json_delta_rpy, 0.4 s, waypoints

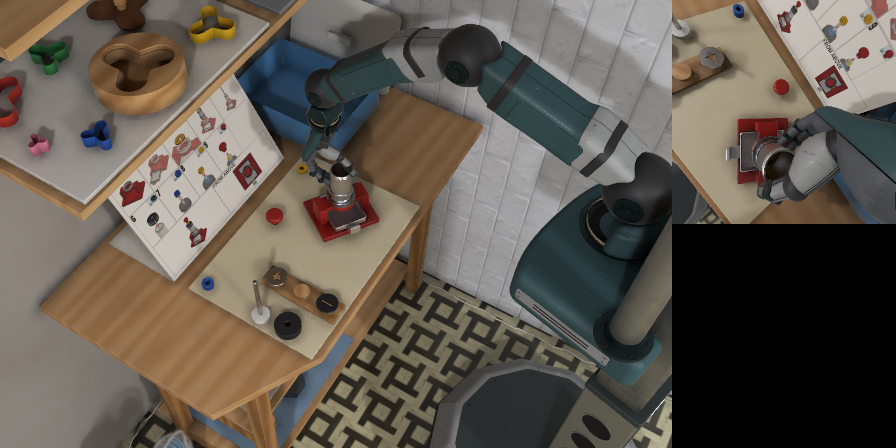R 611 137 147, -53 -27 -80, 72 36 -60, 56, tips 15 8 125, 22 78 125, 4 80 125. Base. Camera -164 872 1426, 43 -40 -81, -69 -72 -1

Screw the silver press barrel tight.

{"arm": {"position": {"x": 0.5, "y": -5.6, "z": -1.2}, "rotation": {"roll": -0.2, "pitch": 0.5, "yaw": -53.9}, "grip": 0.42, "thumb": {"thumb_x": 0.8, "thumb_y": 15.7, "thumb_z": -1.0}, "index": {"index_x": -0.9, "index_y": -9.1, "index_z": -1.1}, "middle": {"middle_x": 0.1, "middle_y": -7.7, "middle_z": -1.3}}}
